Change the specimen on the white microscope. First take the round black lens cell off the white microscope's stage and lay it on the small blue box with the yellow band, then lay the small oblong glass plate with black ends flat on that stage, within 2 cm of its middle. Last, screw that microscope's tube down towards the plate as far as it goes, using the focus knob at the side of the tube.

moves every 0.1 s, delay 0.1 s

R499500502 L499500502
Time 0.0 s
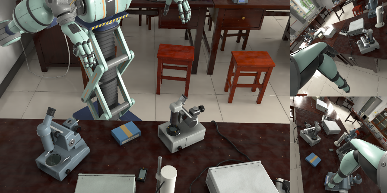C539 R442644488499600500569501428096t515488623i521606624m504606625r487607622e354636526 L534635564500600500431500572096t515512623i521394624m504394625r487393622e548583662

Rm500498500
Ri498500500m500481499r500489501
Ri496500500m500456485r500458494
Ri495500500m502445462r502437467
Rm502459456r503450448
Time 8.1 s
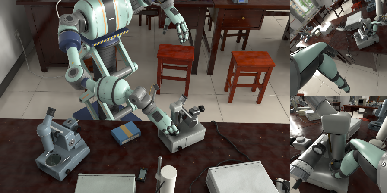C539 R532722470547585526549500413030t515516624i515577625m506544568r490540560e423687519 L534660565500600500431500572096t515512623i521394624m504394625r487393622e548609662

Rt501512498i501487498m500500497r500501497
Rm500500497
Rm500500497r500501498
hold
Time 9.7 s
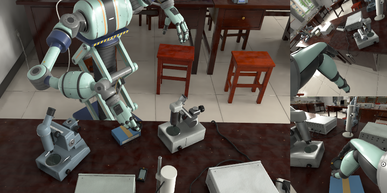C539 R491720474551585513526499404029t516516624i515577625m506544563r490542556e381687518 L534660565500600500431500572096t515512623i521394624m504394625r487393622e548609662

R471519518501505500500
R482523511
R490520506
R495510503
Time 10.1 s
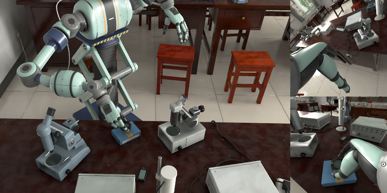C539 R480728480552585510520500402029t516516624i515577625m506544563r490542556e367686522 L534660565500600500431500572096t515512623i521394624m504394625r487393622e548609662

R498502502
hold
hold
R499500501
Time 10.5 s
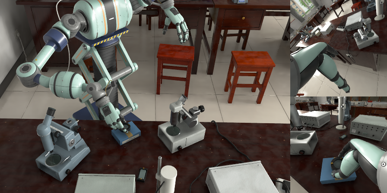C539 R479730480552585511520500402029t516516624i515577625m506544563r490542556e366687523 L534660565500600500431500572096t515512623i521394624m504394625r487393622e548609662

R499502501
R499504501
R499505501
R499505501
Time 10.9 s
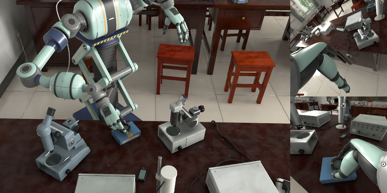C539 R479731480552585511521500402029t516516624i515577625m506544563r490542556e367687523 L534660565500600500431500572096t515512623i521394624m504394625r487393622e548609662

R499504501
R499504501t500512498m500501500r500501500
R499505501
R499499501
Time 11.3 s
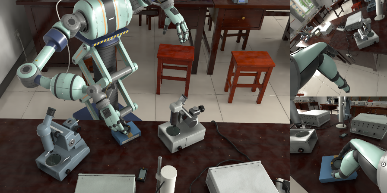C539 R479733480552585511521500402029t516516624i515577625m506545563r490543556e367688523 L534660565500600500431500572096t515512623i521394624m504394625r487393622e548609662

hold
hold
R499499501
L499499502
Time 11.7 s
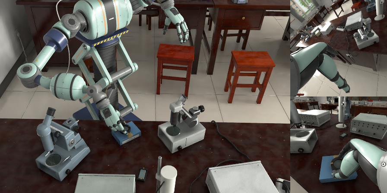C539 R479733480552585511521500402029t515516624i515577625m506545563r490543556e367688523 L534660564500600500431500572096t515512623i521394624m504394625r487393622e548609662

hold
Rt500507499i501493499
R499498501t500501500i500499500
Rt500499500i500501500
hold
Rt500499500i500501500
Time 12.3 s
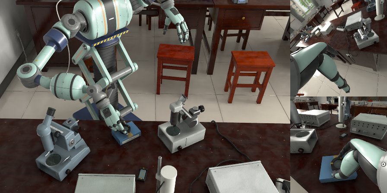C539 R479732480552585511521500402032t515515624i515579625m506545563r490543556e367688523 L534660565500600500431500572096t515512623i521394624m504394625r487393622e548609662

Rt500499500i500501500
R499493500t500495500i500504500
R500480497500501500500t500493500i500507500m500499505r500498504
R503475487500505499500t500490500i500510500m500500506r500499505
R509484470500510499500m500500506r500499505
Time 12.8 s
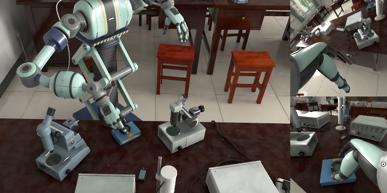C539 R480727478552585510519500402040t515509624i515584625m506544566r490542558e367687523 L534660565500600500431500572096t515512623i521394624m504394625r487393622e548609662

R513494456500514498500m500500506r500499505
R514499451499516497500m500499505r500499505
R514500450499517497500r500499504
R514499452499517497500
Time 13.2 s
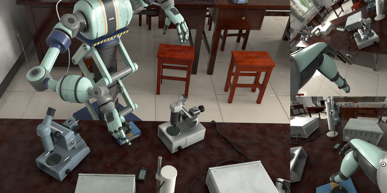C539 R486725459556583499498499400049t515503624i515590625m506544573r490541565e379690519 L535660565500600500431500572096t515512623i521394624m504394625r487393622e548609662

R514499452499517497500m500500501
R514500452499516498500
R514505456499515498500
R512513463499512498500
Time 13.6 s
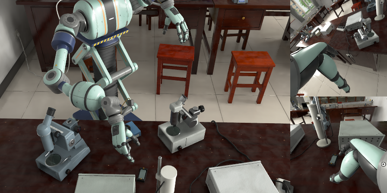C539 R493725437557581485475500403049t515503624i515590625m506544574r490541566e398691517 L534660565500600500431500572096t515512623i521394624m504394625r487393622e548609662

R509520474499508499500
R505524487499504499500
R501520496e533497505
R498511501
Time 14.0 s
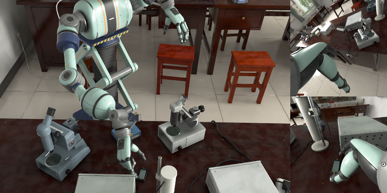C539 R497734426556580480466501406049t515503624i515590625m506544574r490541566e415691519 L535660565500600500431500572096t515512623i521394624m504394625r487393622e548609662

R497500502499501500500
hold
hold
R499499503
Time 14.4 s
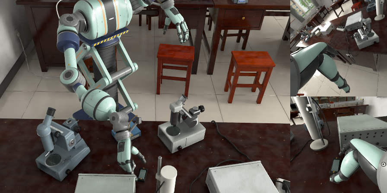C539 R497736426556580479465500406049t515503624i515590625m506544574r490541566e416690519 L534660565500600500431500572096t515512623i521394624m504394625r487393622e548609662

R500501502
R500502502
R500503503
R500503502
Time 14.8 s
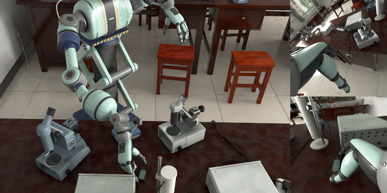C539 R498737425556580479465500406049t515503624i515590625m506544574r490541566e418690519 L534660565500600500431500572096t515512623i521394624m504394625r487393622e548609662

R500502502
R499502503
R499503503
R499503504501500499500
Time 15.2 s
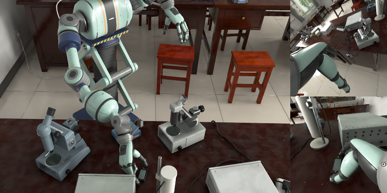C539 R498739424556580479465500406049t515503624i515590625m506544574r490541566e421690520 L534660565500600500431500572096t515512623i521394624m504394625r487393622e548609662

R498503505
R497503505500500500500
R496497506500500500500
R496497506 L499500501
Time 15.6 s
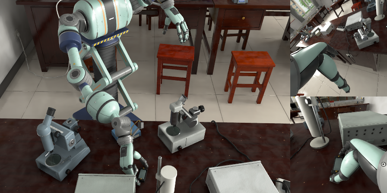C539 R499740424557580479465500406049t515503624i515590625m506544574r490541566e424690520 L534660565500600500431500572096t515512623i521394624m504394625r487393622e548609662

hold
hold
hold
hold
Rt500502500i500499500
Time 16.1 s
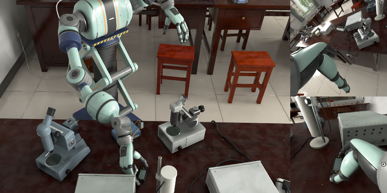C539 R499740424557580480465501406049t515503624i515590625m506544574r490541566e423690520 L534660565500600500431500572096t515512623i521394624m504394625r487393622e548609662

Rt500506500i500496500
Rt500506500i500495500
Rt500506500i500495500
Rt500505500i500495500 L499499501
Rt500505500i500495500
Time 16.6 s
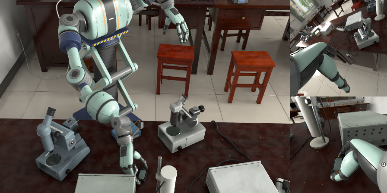C539 R499740424557580480465501406041t515509624i515585625m506544574r490541566e423690520 L534660565500600500431500572096t515512623i521394624m504394625r487393622e548609662

Rt500499500i500495500
Rt500503500i500496500
Rt500508500i500492500m500500497r500500498
Rt501513499i501490499r500500497
Rm500500497
Rt501513499i501488499m500500497r500500497
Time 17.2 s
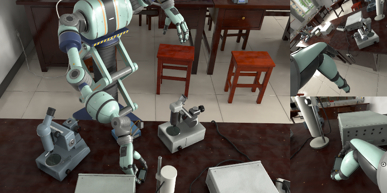C539 R499740424557580480465501406037t515511624i515582625m506544572r490541564e423690520 L535660565500600500431500572096t515512623i521394624m504394625r487393622e548609662

Rt500512499m500500497r500500497
Rm500500497
Rm500500497r500500497
R497497506
R499487507500497500500m500500497r500501497
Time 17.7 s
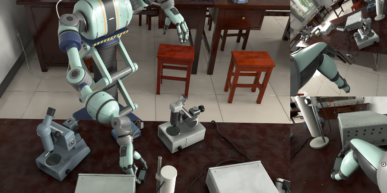C539 R499740424557580480465501406036t515512624i515582625m506544568r490541560e423690520 L535660565500600500431500572096t515512623i521394624m504394625r487393622e548609662

R500472510499492500500
R502463515499488500500m500500497r500501498
R504463520500485500500
R507470524500482500500
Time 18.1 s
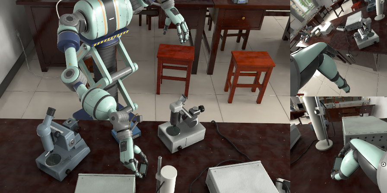C539 R500731426558580485475500403036t515512624i515582625m506544564r490542557e417688518 L535660565500600500431500572096t515512623i521394624m504394625r487393622e548609662

R509479526500481500500m500501499r500501499
R511486528500481499500
R511490529500482499500
R511493529500482500500
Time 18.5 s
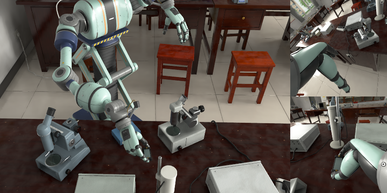C539 R505722437560580501502499400037t515512624i515582625m506545563r490543556e409686516 L535660565500600500431500572096t515512623i521394624m504394625r487393622e548609662

R511493529500481500500
R513493531500481500500
R514494531500482500500
R519495532501483500500
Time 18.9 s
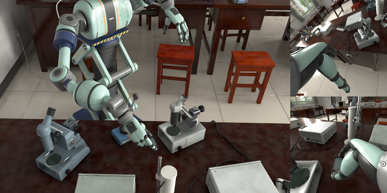C539 R510719450557580517529499404037t515512624i515582625m506545562r490543556e406686516 L535660565500600500431500572096t515512623i521394624m504394625r487393622e548609662

R524497532501486500500
R527499528500491500500
R526502523500496500500
R525503519
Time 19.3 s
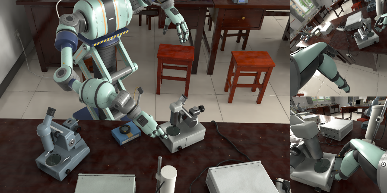C539 R521718463553580529548500412037t515512624i515582625m506545562r490543556e412687517 L535660565500600500431500572096t515512623i521394624m504394625r487393622e548609662

R523502516
R515500511
R504499506
hold
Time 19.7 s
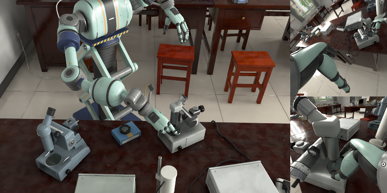C539 R531720469552580529549500413037t515512624i515582625m506545562r490543556e419687518 L535660565500600500431500572096t515512623i521394624m504394625r487393622e548609662

hold
R498499502
R500500502
R501502503
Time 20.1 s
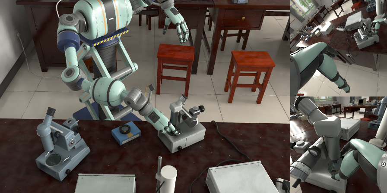C539 R530720469552580529549500413037t515512624i515582625m506545562r490543556e419687518 L534660565500600500431500572096t515512623i521394624m504394625r487393622e548609662

R500503503500500499500
R500504503
R500503503
R499503503
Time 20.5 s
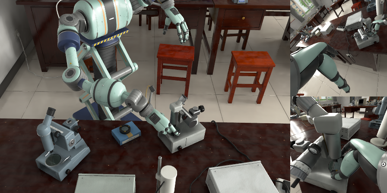C539 R531722469553580529549500413037t515512624i515582625m506545562r490543556e420688519 L535660565500600500431500572096t515512623i521394624m504394625r487393622e548609662

R498505503
R499498503
hold
L500500501
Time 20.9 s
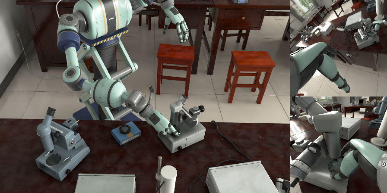C539 R531722469553580530549500413037t516512624i515582625m506545562r490543556e420688519 L534660565500600500431500572096t515512623i521394624m504394625r487393622e548609662

hold
hold
hold
Rt500507500i500492500
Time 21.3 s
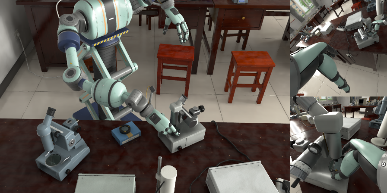C539 R532722469553580530549500413037t515512624i515582625m506545562r490543556e420688519 L535660565500600500431500572096t515512623i521394624m504394625r487393622e548609662

R498498502t500501500i500499500
Rt500499500i500501500
hold
Rt500499500i500501500
R497496501t500499500
R489488497t500496500i500504500
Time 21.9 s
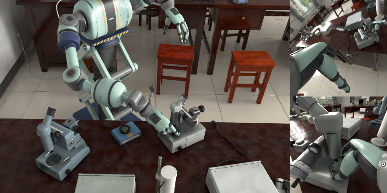C539 R532722469553580530549500413039t515510624i515584625m506545562r490543556e420688519 L535660565500600500431500572096t515512623i521394624m504394625r487393622e548609662

R480479492
R471478488501502500500i500502500m500499503r500499502 L498499501
R468482489503505501500m500499507r500499505
R475486496506510502500m500499508r500499506
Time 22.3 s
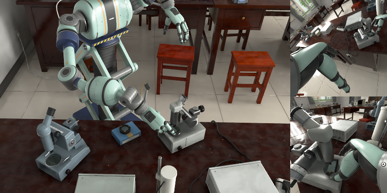C539 R525716465553580529548500412044t515507624i515588625m506544563r490543556e414686517 L535660565500600500431500572096t515512623i521394624m504394625r487393622e548609662

R487488505508514502500m500500506r500499506
R495491511508516502500m500500505r500499505
R498492513509516503500r500499504
R499492513509516503500
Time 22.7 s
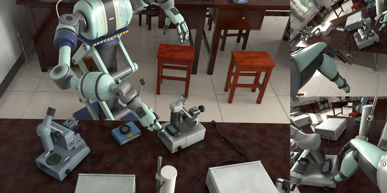C539 R518711465556578527530511405045t515506624i515588625m506543572r490541564e407683515 L535660565500600500431500572096t515512623i521394624m504394625r487393622e548609662

R499492513509516502500m500500501
R499493514509516502500
R500493514510516503500
R500493513509516503500
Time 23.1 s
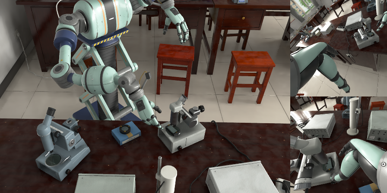C539 R518708470560577523506525403044t515506624i515588625m506543574r490540566e409681515 L535660565500600500431500572096t515512623i521394624m504394625r487393622e548609662

R500493513509516503500
R499492513509516503500
R499492514510516502500
R499493513509516502500
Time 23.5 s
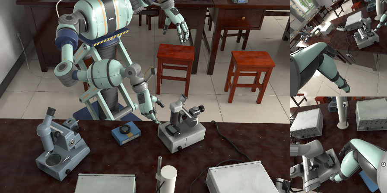C539 R518705475562576519481537409044t515506624i515588625m506543574r490540566e414678515 L535660565500600500431500572096t515512623i521394624m504394625r487393622e548609662

R500493513509515503500
R500493513509516503500
R500493514508517501500
R500493513506517500500
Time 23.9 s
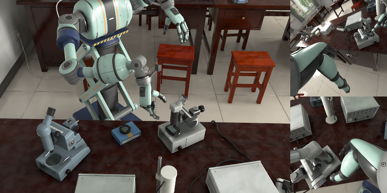C539 R519702480563576514459548423044t515506624i515588625m506543574r490540566e420676516 L535660565500600500431500572096t515512623i521394624m504394625r487393622e548609662

R501494513503517499500
R502495512500518498500
R503496512498517496500e518505506
R503497509494516494500e515509506
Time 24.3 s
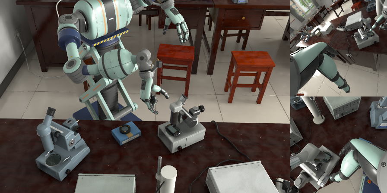C539 R519700485566575500441553439044t515506624i515588625m506543574r490540566e424676517 L535660565500600500431500572096t515512623i521394624m504394625r487393622e548609662

R503499508491515494500
R504499507489513493500
R505501506488512493500e509499503
R505501505487511493500e508490501
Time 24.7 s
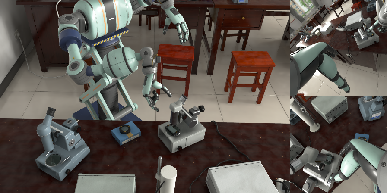C539 R522699487571567476433552447044t515506624i515588625m506543574r490540566e426679518 L535660565500600500431500572096t515512623i521394624m504394625r487393622e548609662

R504500504486511493500e510487501
R504501504486511493500e514489503
R505502504487511493500e518489505
R505501504487511493500e519487506
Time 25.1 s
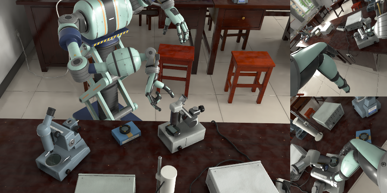C539 R524700487571552452429548448044t515506624i515588625m506543574r490540566e427674518 L535661565500600500431500572096t515512623i521394624m504394625r487393622e548609662

R505502504487510494500e522490508
R505503504487511494500e527491511
R505503504486511493500e529492513
R505502504486511493500e533492516
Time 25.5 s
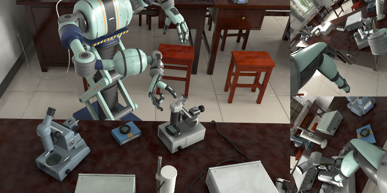C539 R526700488566533432426545450044t515506624i515588625m506543574r490540566e435668520 L535660565500600500431500572096t515512623i521394624m504394625r487393622e548609662

R505502503487511493500e533493518
R505502503487511494500e535499521
R505503503488510494500e534506522
R504501503491507495500e525507518
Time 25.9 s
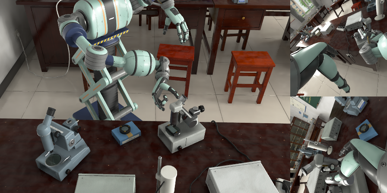C539 R529701488556511418422543453044t515506624i515588625m506543574r490540566e446664526 L535661565500600500431500572096t515512623i521394624m504394625r487393622e548609662

R502500503494505497500e519505515
R499499502
R498498501499501499500
hold
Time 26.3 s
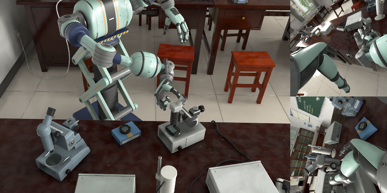C539 R530701488549500413421542455044t515506624i515588625m506543574r490540566e453664531 L535660565500600500431500572096t515512623i521394624m504394625r487393622e548609662

hold
hold
hold
R499500501
hold
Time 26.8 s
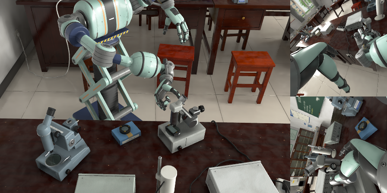C539 R530701488549499413421542455044t515506624i515588625m506543574r490540566e453664531 L535660565500600500431500572096t515512623i521394624m504394625r487393622e548609662

hold
hold
R501500495t500504500i501496500e508502507
R503500488501500501500t500507500i501493500e512500509
R504499487t500510500i500490500e511502509
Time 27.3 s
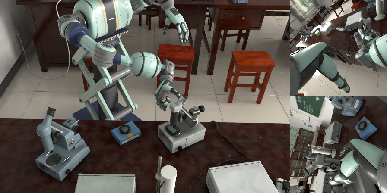C539 R531701487549500413421542455043t515507624i515587625m506543574r490540566e453664531 L535660565500600500431500572096t515512623i521394624m504394625r487393622e548609662

R504499489t500511500i500490500
R504499490t500509500i500495500
R503499493t500502500i500495500
R501499497t500502500i500496500
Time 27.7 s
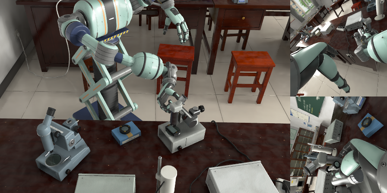C539 R533701481549501413421542456026t515519624i515576625m506543574r490540566e455663533 L535661565500600500431500572096t515512623i521394624m504394625r487393622e548609662

R499499500t500499500i500498500
Rt500506499i500494499m500500499r500500499
Rt501511498i501490498m500500497r500500497
Rt501511498i501489498m500500497
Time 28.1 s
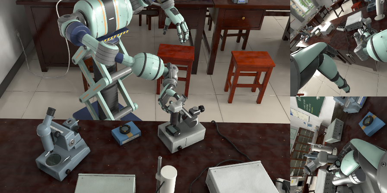C539 R534701480549501413421542456022t515520624i515572625m506543574r490540566e455663533 L535660565500600500431500572096t515512623i521394624m504394625r487393622e548609662

Rt499497501i499504501m500500502r500500501
Rt499495501i499504501
Rt500500501i500501501m500500502
Rt501507499i501492499m500500498r500500498
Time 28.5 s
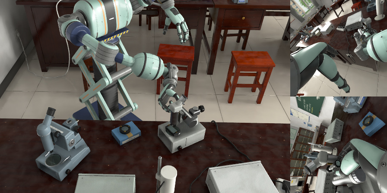C539 R534701480549501413421542456018t515524624i515569625m506543574r490540565e455663533 L535660565500600500431500572096t515512623i521394624m504394625r487393622e548609662

Rt501509498i501492498m500500497r500500497
Rt499500500i499501500m500501501r500500501
Rt499500500i499503501
Rt500504500i500498500m500500501r500500501
